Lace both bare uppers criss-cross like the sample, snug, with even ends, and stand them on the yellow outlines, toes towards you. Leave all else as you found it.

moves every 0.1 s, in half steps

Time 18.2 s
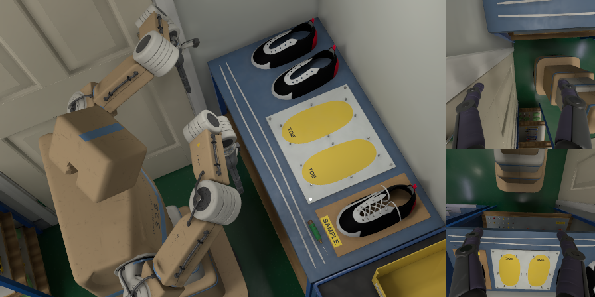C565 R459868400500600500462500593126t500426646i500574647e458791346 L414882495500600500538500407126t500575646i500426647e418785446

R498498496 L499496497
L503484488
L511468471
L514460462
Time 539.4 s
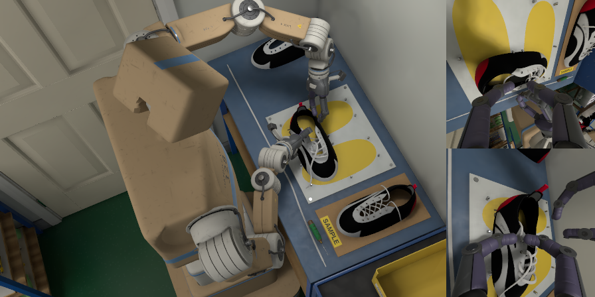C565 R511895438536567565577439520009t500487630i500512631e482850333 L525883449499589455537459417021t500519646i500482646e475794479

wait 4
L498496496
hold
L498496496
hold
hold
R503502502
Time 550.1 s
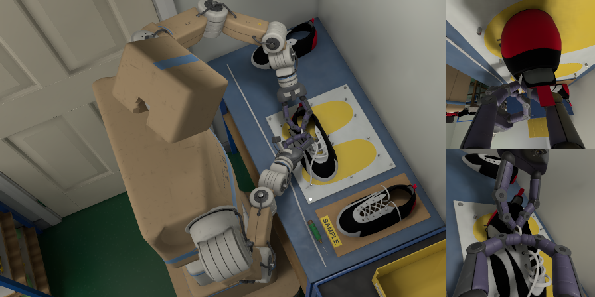C565 R513894438541539583582445485000t500493630i500506630e475853325 L512894445522573436596494526000t500508647i500492648e447818497

L501488494510500504500
L501480491519500507500
L503474488527500509500
L499474486530500512500
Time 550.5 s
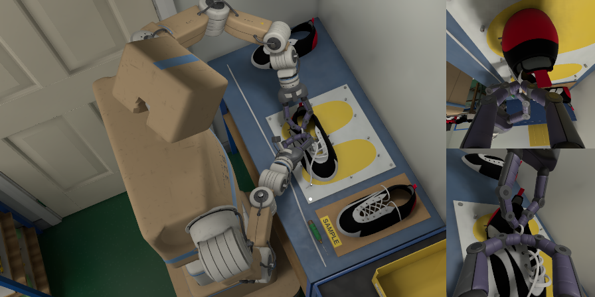C565 R513894438541539583582445485000t500493630i500506630e475853325 L512892444519581444597495525000t500508647i500492648e450815497

L503474483535500512500
L504476482537500513500
L504478482536500515500
L503480483534500514500
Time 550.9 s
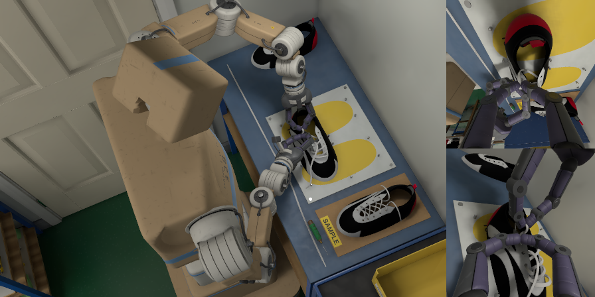C565 R513894437541539583582445485000t500493630i500506630e475853325 L512888442512593466597497524000t500508647i500492648e460809492

L501484487523500509500
L500492493511500505500
L498496496
L498496499502500501500
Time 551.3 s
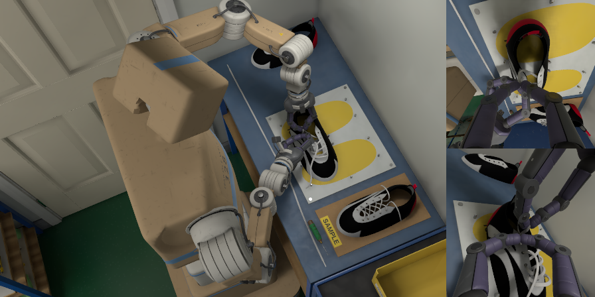C565 R513894437541539583582445485000t500493630i500506630e475853325 L513886441508597476597498524000t500508647i500492648e465807487

L499496497
hold
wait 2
Rt500503498i500495497
Rt500499499i500500499
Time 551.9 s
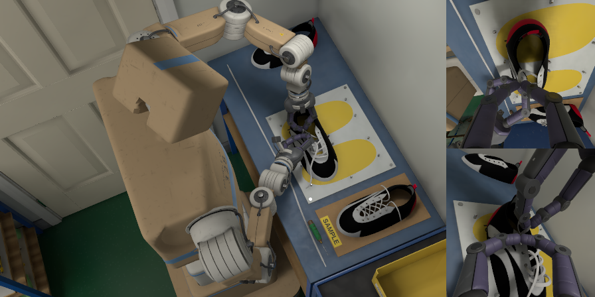C565 R513894437541539583582445485000t500493630i500506630e475853325 L513886441508597476597498524000t500508647i500492648e466806487

Rt500495500i500506500
Rt500494500i500508500
hold
hold
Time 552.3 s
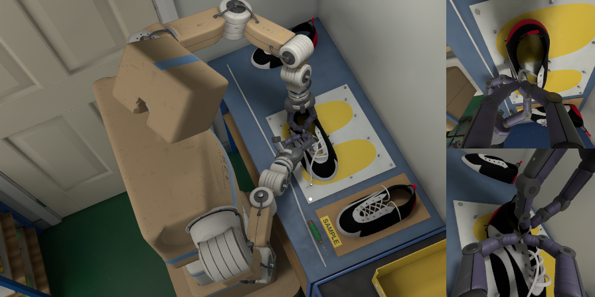C565 R513894437541539583582445485009t500487630i500512630e475853325 L513886441508597476597498524000t500508647i500492648e466806487

Rt500499500
hold
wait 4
R499494495505502503500e505498496
R497488486513506510500e501500487
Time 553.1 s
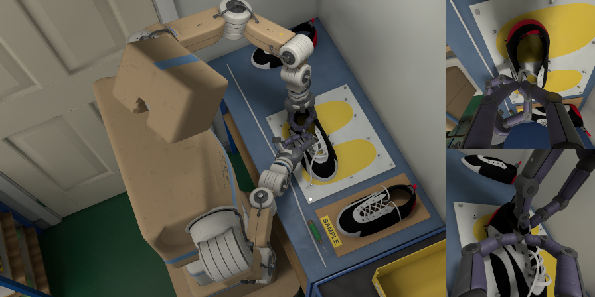C565 R513894437541538583583446484011t500486630i500514630e475853325 L513886441508597476597498524000t500508647i500492648e466806487

R495484481517508515500e494504480
R494484480520508517500
R496488484515508514500
R497492489509504508500
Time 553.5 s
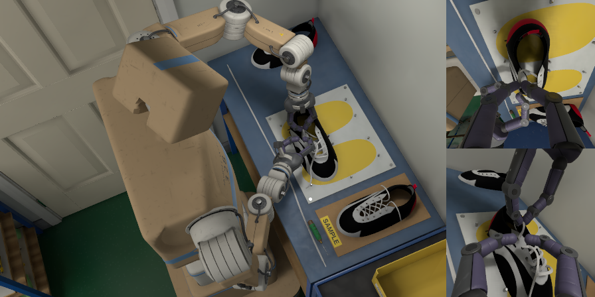C565 R512891434542533585587459473011t500486630i500514630e473854321 L513886441508597476597498524000t500508647i500492648e466806487

hold
hold
R498496499
hold
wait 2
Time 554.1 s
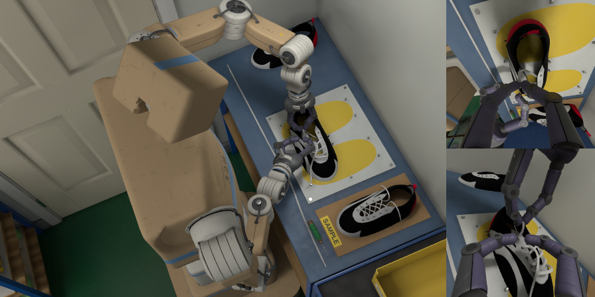C565 R512891433542532585587459473011t500486630i500514630e473854320 L513886441508597476597498524000t500508647i500492648e466806487

R501494503484498504500
R503490507469496509500
R505488508463496510500
R504492509467496508500
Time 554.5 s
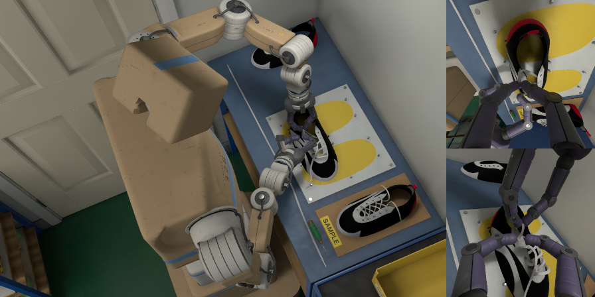C565 R512890435538548579590460481011t500486630i500514630e475854322 L513886441508597476597498524000t500508647i500492648e466806487

R504498512481496505500
R504504512
R505506508
R501502505t500505500i500495500
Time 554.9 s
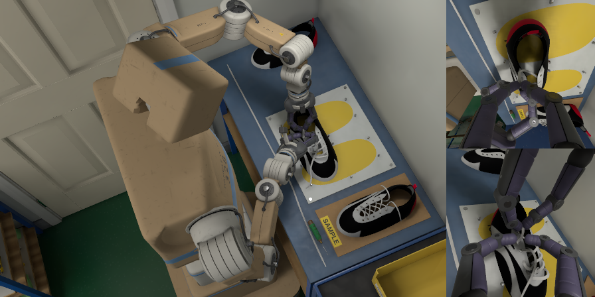C565 R514892437535555575591460486011t500486630i500514630e478853327 L513886441508597476597498524000t500508647i500492648e466806487

R501500503
Rt500505500
R499498497t500504500i500495500
Ri500495500
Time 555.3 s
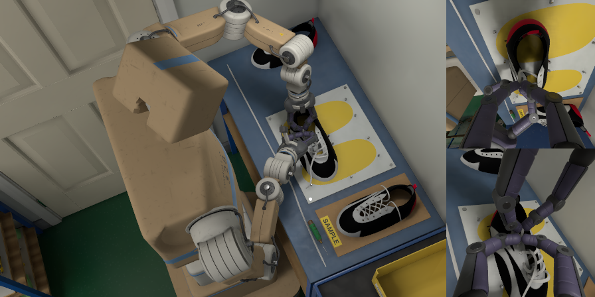C565 R514892438535555576591461486000t500492630i500508631e478853327 L513886441508597476597498524000t500508647i500492648e466806487

Rt500503500i500495500
Rt500504500i500495500
Ri500494499
Rt500503499i500498499
Rt500503497i500494496
Rt500505496i500491494
Rt500507495i500489493
hold
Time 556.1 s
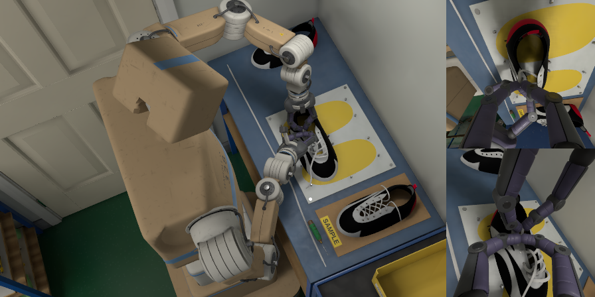C565 R514892438535555575591461486000t500494631i500506632e478853327 L513886441508597476597498524000t500508647i500492648e466806487

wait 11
Lt500492496i500511495
Lt500499498i500504497
Lt500505499i500496499
Lt500507499i500493499
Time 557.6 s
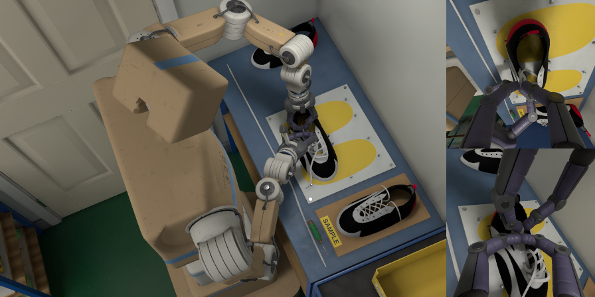C565 R514892438535555575591461486000t500494631i500507632e478853327 L513886441508597476597498524003t500510646i500491647e466806487

Lt500508500i500492500
Lt500504500i500495500
Li500498500
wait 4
L497496498
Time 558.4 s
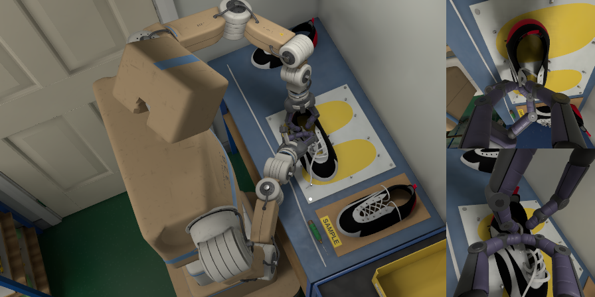C565 R514892438535555575591461486000t500494631i500507632e478853327 L513886441508597476597498524015t500516646i500485647e466806487

L495490504
L494480510e500478512
L498476515499514497500t500503500i500497500e501468514
L507480516498536496500e510468504
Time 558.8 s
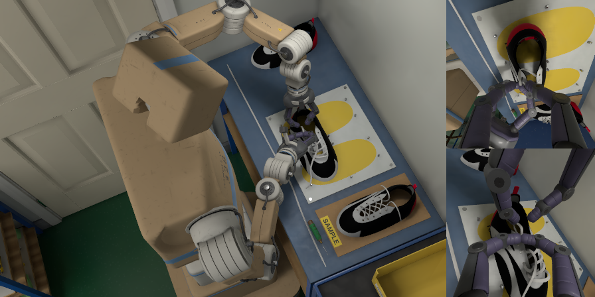C565 R514892438535555575591460486000t500494631i500507632e478853327 L513883443507597476598497518017t500517646i500484647e465803489

L515488514494562494500t500502500
L523492509492586490500
L526496504489600487500
L524500498489598484500
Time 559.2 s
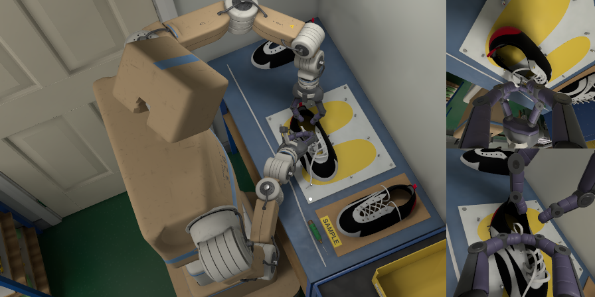C565 R514892438535555575591460486000t500494631i500507632e478853327 L517882445496595468591490459020t500519646i500482647e471797484

L524504496488598481500
L524508491486598477500
L521506492488582481500
L516504493492558486500
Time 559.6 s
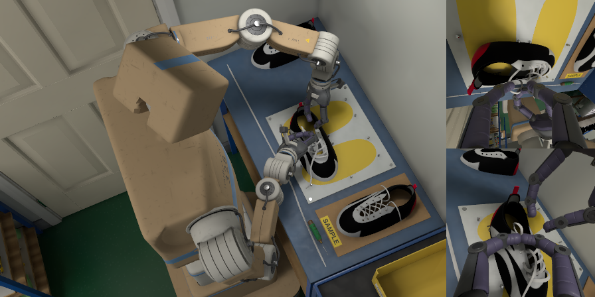C565 R514892437535555575591461486000t500494631i500507632e478853327 L522884444487592464548475416020t500519646i500482647e480795468

L508498495496532491500
L499498497
hold
L495498497500500500500
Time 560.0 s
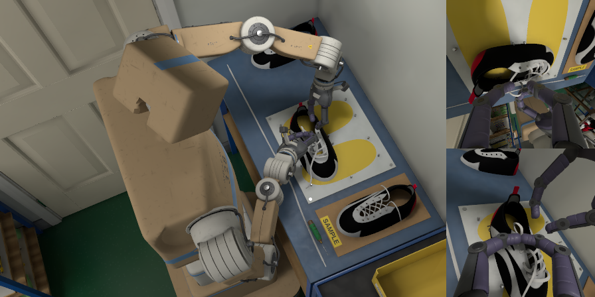C565 R514892438535555576591461486000t500494631i500507632e478853327 L523884444486592464539472412020t500519646i500482647e481795463

L495498497
hold
hold
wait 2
L494496499
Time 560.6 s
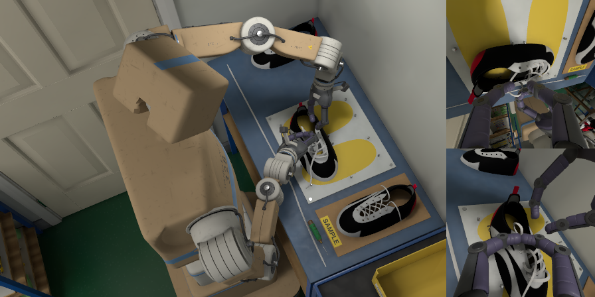C565 R514892437535555576591461486000t500494631i500507632e478853327 L523884443486592464539472412020t500519646i500482647e481795462

hold
L494496499
L494496499
hold
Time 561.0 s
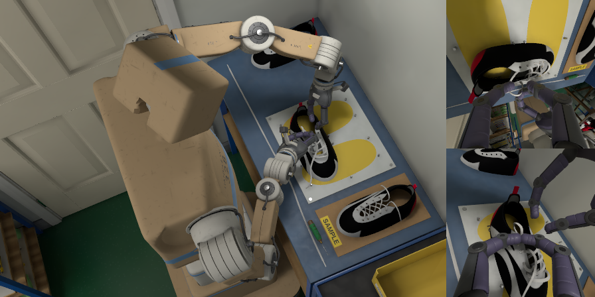C565 R514892437535555576591461486000t500494631i500507632e478853327 L523884443486592464539472412020t500519646i500482647e481795463

R498498499500502500500
R498500503507506504500
R496502507514512508500
R497504505518514513500
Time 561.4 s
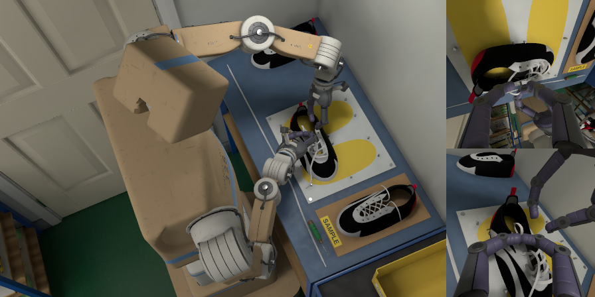C565 R514892438537553576591464481000t500494631i500507632e476853328 L523884443486592464539472412020t500519646i500482647e481795463

R498506503518514516500
R501508498518514516500
R500508496518514516500
R499504495518512516500
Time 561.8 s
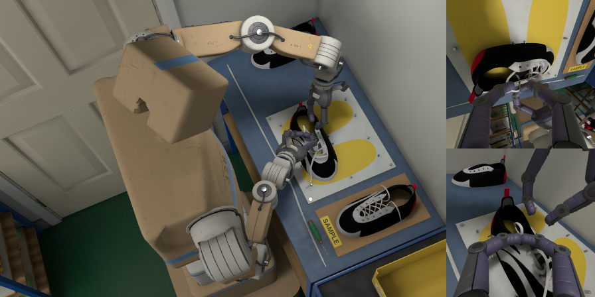C565 R514894439540546579592480466000t500494631i500507632e472853329 L523884443486592464539472412020t500519646i500482647e481795463

R497504493517510515500
hold
R499500497503502502500
R498498499
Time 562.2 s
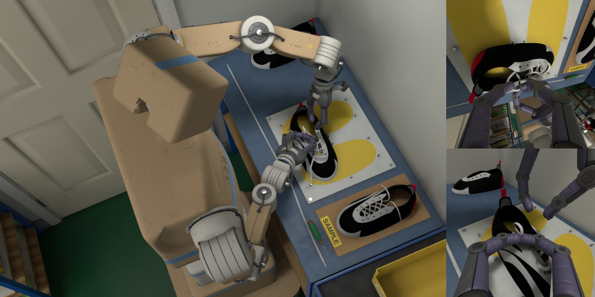C565 R514895438540543581591486462000t500494631i500507632e470853328 L523884443486592464539472412020t500519646i500482647e481795463

hold
hold
hold
L486514501485484498500t500497499i500504499
L478528505470470496500t500494498i500508497
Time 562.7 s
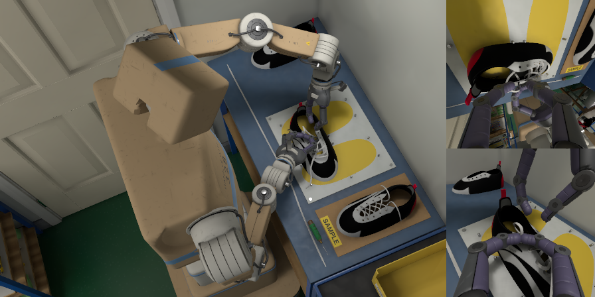C565 R514895438540543581591486462000t500494631i500507632e470853328 L522885443487591461542469415019t500518646i500482647e480796466

L479526511467470496500t500498499i500503499
L486516508476478497500t500496499i500506498
L491508499t500502501i500497502
L495502497496496500500
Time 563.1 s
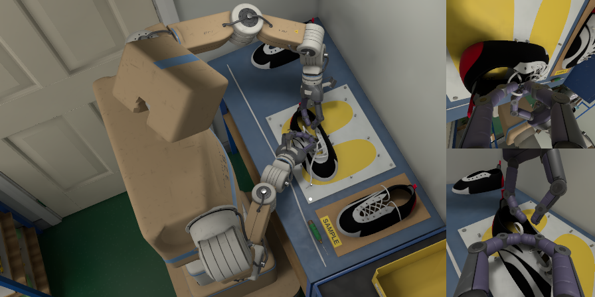C565 R514895438540543581591486462000t500494631i500507632e470853328 L520890445497583444554455429011t500515645i500487646e473803478

hold
hold
hold
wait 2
L495502492498496499500
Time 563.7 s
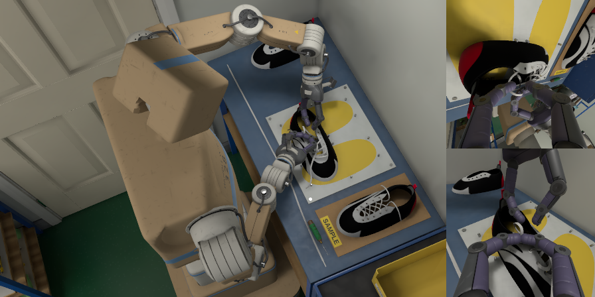C565 R514895438540543581591486462000t500494631i500507632e470853328 L520890445497583444554454430015t500516646i500484647e473803478

L494510487497494498500
L491520485497492498500
L492522483496492495500
L492522483495494497500
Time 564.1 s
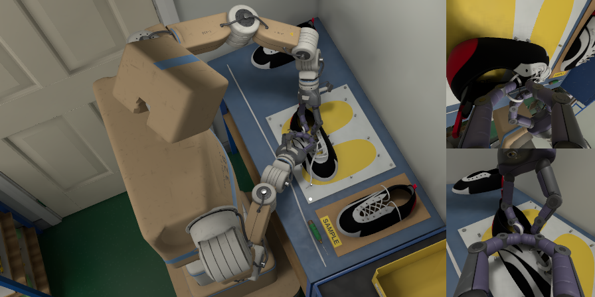C565 R514895438540543581591486462000t500494631i500507632e470853328 L519895442501581441557451434015t500516646i500484647e470807480

L492520486497496498500
L497518486
L497514489
L498510492499498502500
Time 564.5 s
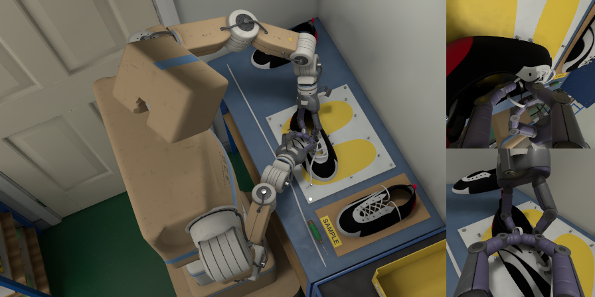C565 R514895438540543581591486462000t500494631i500507632e470853328 L518899440502580440558450435015t500516646i500484647e469810479

L498504492496498507500
L499502495495500509500
L500498496495500509500
L499494497497500505500
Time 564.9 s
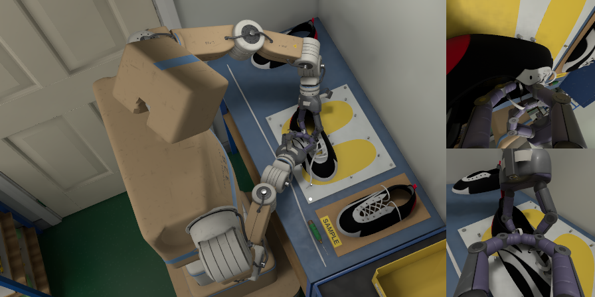C565 R514895438540543581591486462000t500494631i500507632e470853328 L519900439498578438561452437015t500516646i500484647e473811471

hold
hold
Lt500496500i500505500
hold
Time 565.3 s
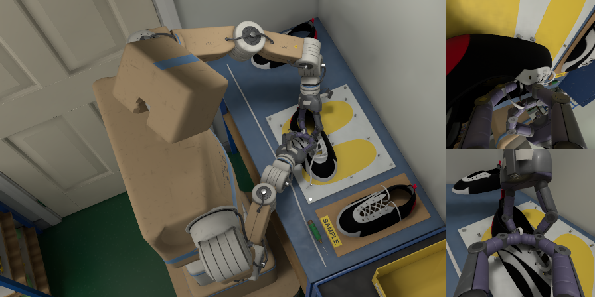C565 R514895438540543581591486462000t500494631i500507632e470853328 L519899439498578437561452437012t500514646i500486647e473811470

Lt500496501i500506500
Lt500496501i500506500
Lt500495500i500506500
Lt500494500i500506500
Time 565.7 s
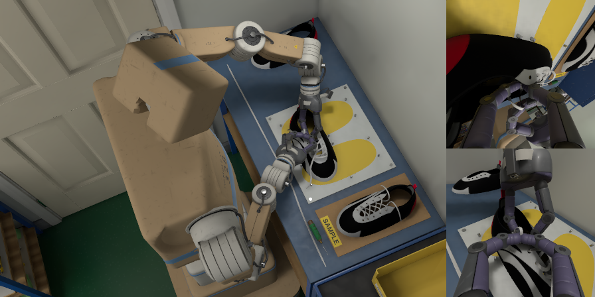C565 R514895438540543581591486462000t500494631i500507632e470853328 L519899439498578437561452437000t500509647i500492647e473811470

Lt500494500i500506500
Lt500494499i500507499
Lt500492499
Lt500492497i500510496
Lt500489495i500516492
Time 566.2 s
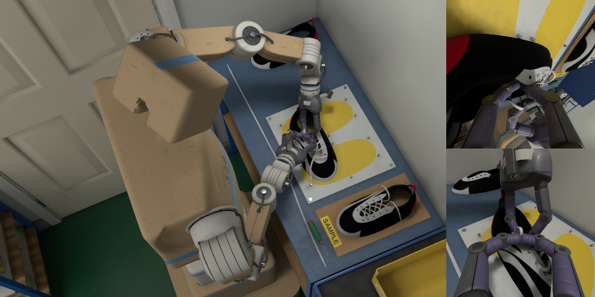C565 R514895438540543581591486462000t500494631i500507632e470853328 L519899439498578437561452437000t500507648i500492649e473811470

Lt500486493i500522489
hold
hold
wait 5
L499498497
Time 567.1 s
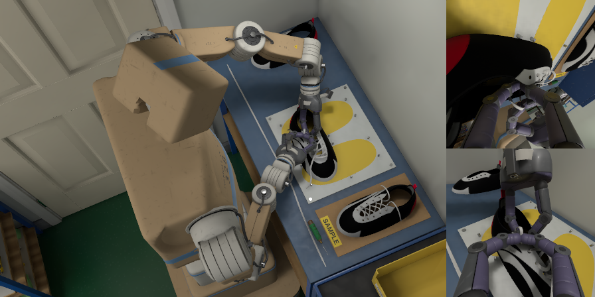C565 R514895438540543581591486462000t500494631i500507632e470853328 L519899439498578437561452437000t500505647i500494648e473811470

hold
hold
hold
hold
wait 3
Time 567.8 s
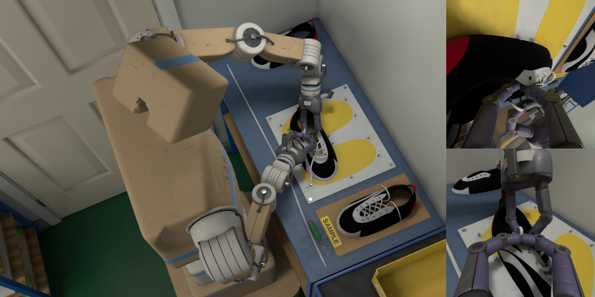C565 R514895438540543581591486462000t500494631i500507632e470853328 L519899439498578437561452437000t500505647i500494648e474811469

L498496499
L498498499
L498498499
hold
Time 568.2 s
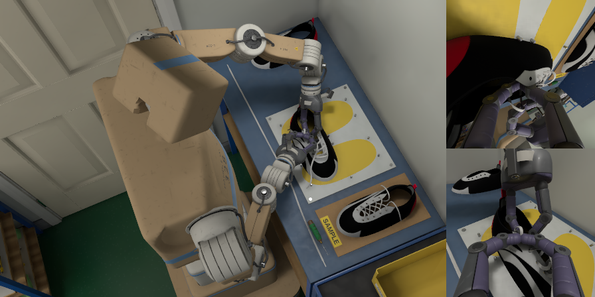C565 R514895438540543581591486462000t500494631i500507632e470853328 L519900439498578437561452437000t500505647i500494648e474811469

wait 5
Rt500505496i500491494
Rt500499497i500499496
Rt500492498i500507498
Rt500490499i500510499
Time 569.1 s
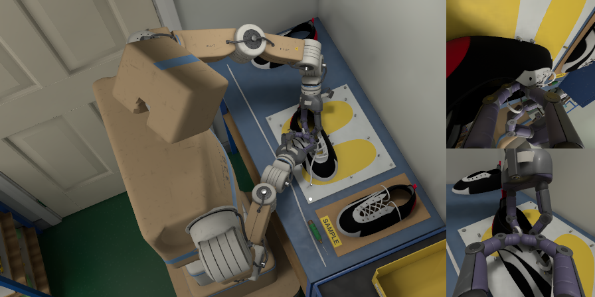C565 R514895438540543581591486462003t500489629i500509630e470853328 L519900439498578437561452437000t500505647i500494648e474811469

Rt500491501i500510501 Lt500489495i500518492
Ri500506501 Lt500492496i500513494
Lt500493497i500512495
R499498497
R499496495
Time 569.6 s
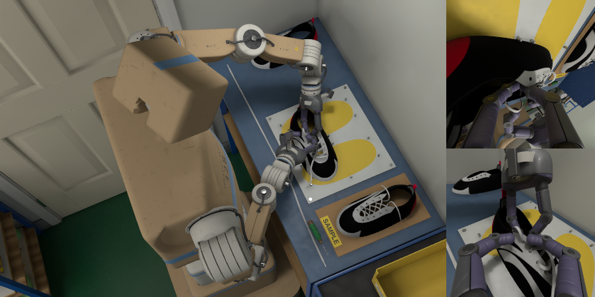C565 R514895438540543581591486462018t500482630i500517631e470853328 L519900439498578437561452437000t500505647i500494648e474812468

R496494491 Li500513494
R495492485 Lt500491496i500514493
R493490477e505502477 Lt500490496i500516493
R491486469501500503500 Lt500489495i500517492
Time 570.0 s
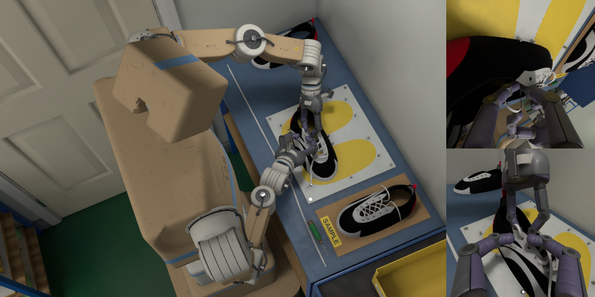C565 R513894436540543581591486462018t500482630i500517631e469854325 L519900439498578437561452437000t500505647i500494648e474811468

R486484461503504507500 Lt500492497i500513495
R485482456504506512500 Lt500493497i500512495
R489484453505508515500 Li500513494
R502490454505508515500t500492500i500508500
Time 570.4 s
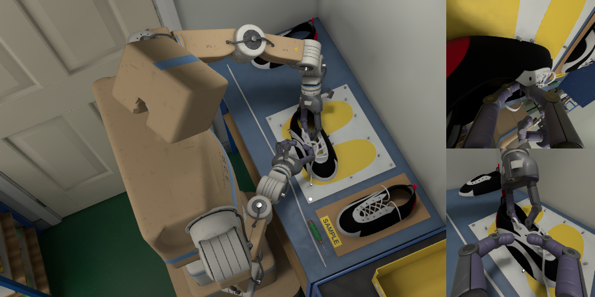C565 R511891427540545580591494458018t500482630i500517631e466855316 L519900439498578437561452437000t500505647i500494649e474811468

R520500456505506515500
R539510458505506515500
R555520461504506512500
R563526466504506512500 Lt500492496
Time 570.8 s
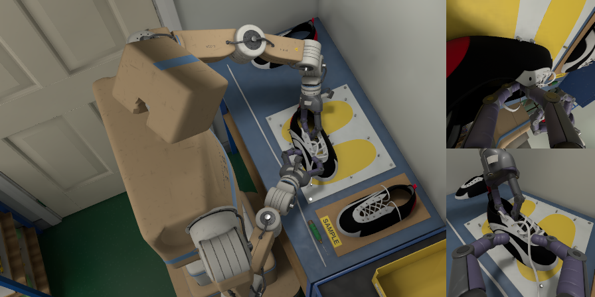C565 R517893419539546580589505454034t500474630i500525631e469854310 L519900439498578437561452437000t500505647i500494649e474812468

R566528472504506512500
R556524481504506509500 Li500514494
R546524490
R526520504501502503500 Lt500491496i500515493
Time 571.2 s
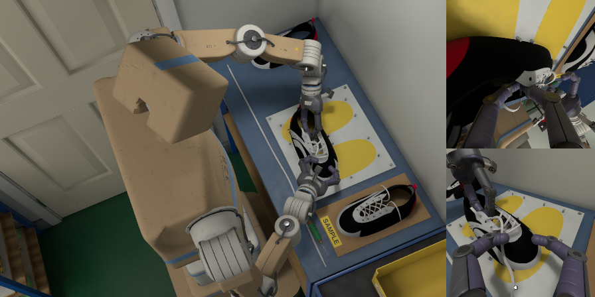C565 R529899414539546580586512451034t500474630i500525631e475854310 L519900439498578437561452437000t500505647i500494649e474811468

R511516516 Lt500490495i500516492
R501510517 Lt500489495i500518491
Lt500488494i500519490
Lt500487494i500520490
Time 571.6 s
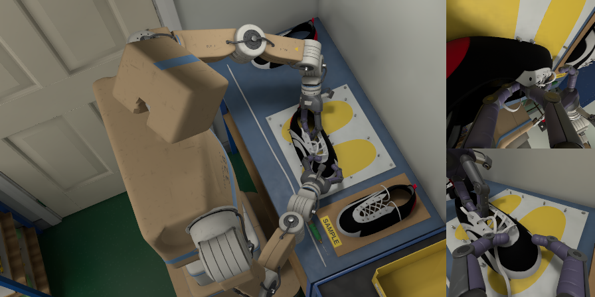C565 R531902417539546580586512451034t500474630i500525631e477854313 L519900439498578437561452437000t500505647i500494648e474811468

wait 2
R498498499
R498500499
R498502499
R498502499
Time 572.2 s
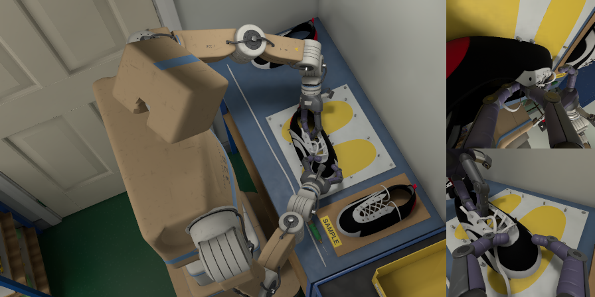C565 R531902417539546580586512451034t500474630i500525631e477854314 L519900439498578437561452437000t500505647i500494648e474811468

hold
hold
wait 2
R498500499
R498502499
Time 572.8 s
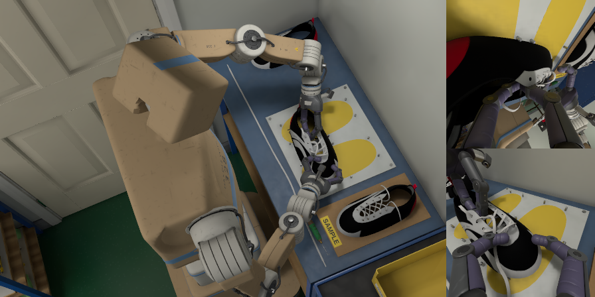C565 R531903417539546580586512451034t500474630i500525631e477854314 L519900439498578437561452437000t500505647i500494648e474812468

hold
hold
hold
R500500500 L497492501498504499500
L498488503499508497500
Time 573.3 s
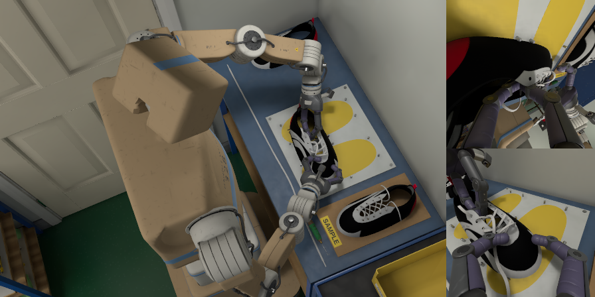C565 R531903417539546580586513451034t500474630i500525631e477854314 L519899440497578437560451437000t500505647i500494648e474811468

L499484506498510496500
R498500499 L498484508499510495500t500490496i500516493
Rt500501500 L496482510500508493500t500493497i500512495
L496480507504506490500
